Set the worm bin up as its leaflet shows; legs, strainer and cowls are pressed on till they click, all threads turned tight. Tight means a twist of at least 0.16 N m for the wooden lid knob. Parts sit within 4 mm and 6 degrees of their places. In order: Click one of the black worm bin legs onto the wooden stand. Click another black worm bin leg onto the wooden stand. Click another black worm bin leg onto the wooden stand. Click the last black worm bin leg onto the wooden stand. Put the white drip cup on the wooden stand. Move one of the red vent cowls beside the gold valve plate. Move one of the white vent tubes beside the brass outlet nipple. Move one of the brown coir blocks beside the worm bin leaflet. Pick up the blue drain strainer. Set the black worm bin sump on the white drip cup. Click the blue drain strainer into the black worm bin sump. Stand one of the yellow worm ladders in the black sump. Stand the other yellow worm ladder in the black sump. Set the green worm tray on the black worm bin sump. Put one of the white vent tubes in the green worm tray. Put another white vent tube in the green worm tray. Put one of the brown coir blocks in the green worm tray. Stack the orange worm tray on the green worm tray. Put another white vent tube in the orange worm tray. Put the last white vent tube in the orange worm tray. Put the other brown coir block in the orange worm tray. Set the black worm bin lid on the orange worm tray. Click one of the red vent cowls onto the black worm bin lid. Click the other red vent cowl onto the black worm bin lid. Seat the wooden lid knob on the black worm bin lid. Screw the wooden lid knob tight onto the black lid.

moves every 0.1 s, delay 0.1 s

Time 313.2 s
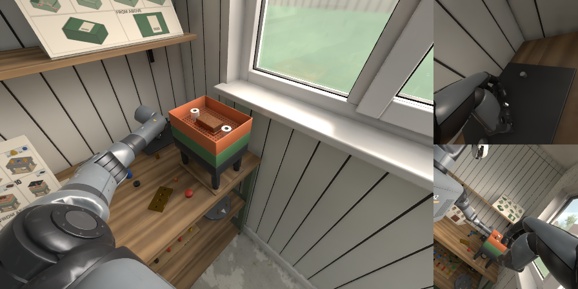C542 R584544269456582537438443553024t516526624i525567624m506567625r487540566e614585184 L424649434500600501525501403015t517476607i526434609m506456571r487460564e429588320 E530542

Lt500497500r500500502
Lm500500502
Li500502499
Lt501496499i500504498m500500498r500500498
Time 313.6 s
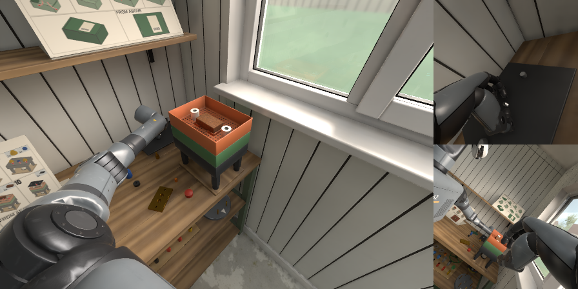C542 R584544269456582537438443553024t516526624i525567624m506567625r487540566e614585184 L424649434500600501525501403012t517474607i526435609m506456575r487460566e429588320 E530542

L500495500i500504498m500500497r500500497
L500487500t500501500i500498501m500500501r500500501
L500480499
L501485499
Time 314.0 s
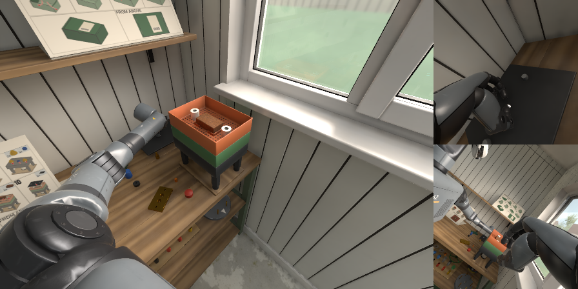C542 R584544269456582537438443553024t516526624i525567624m506567625r487540566e614585184 L424644434500600501525501403010t517473607i526435608m506456574r487460566e427587320 E530542

hold
L500500500
hold
L500505500
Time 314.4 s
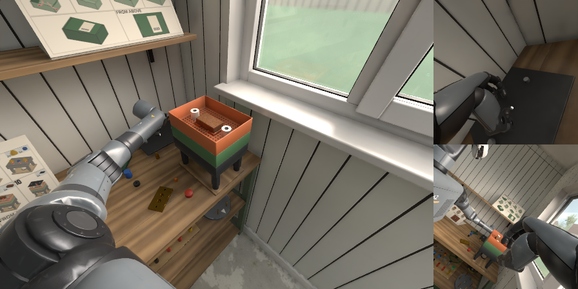C542 R584544269456582537438443553024t516526624i525567624m506567625r487540566e614585184 L424643434500600501525501403012t517474607i526434609m506456575r487460567e426587319 E530542

L499511499499501500500
L499513499
L500512500
L500508500
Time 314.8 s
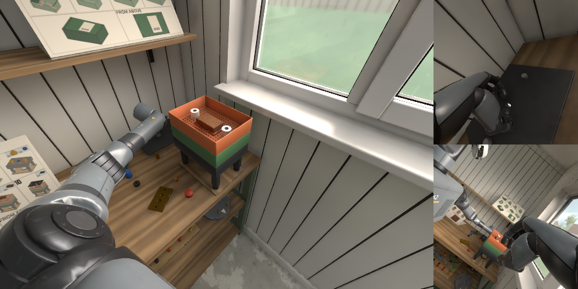C542 R584544269456582537438443553024t516526624i525567624m506567625r487540566e614585184 L424648433500600500524500403012t517474607i526434609m506456575r487460567e429588320 E530542

hold
hold
hold
L500501500
L500503500
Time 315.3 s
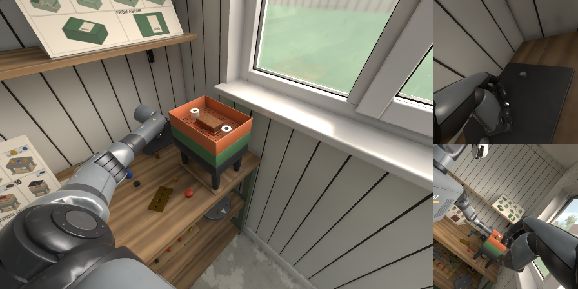C542 R584544269456582537438443553024t516526624i525567624m506567625r487540566e614585184 L424648433500600500524500403012t517474607i526434609m506456575r487460567e429588320 E530542

L500504500
L500505500
L500500500
Li500499501
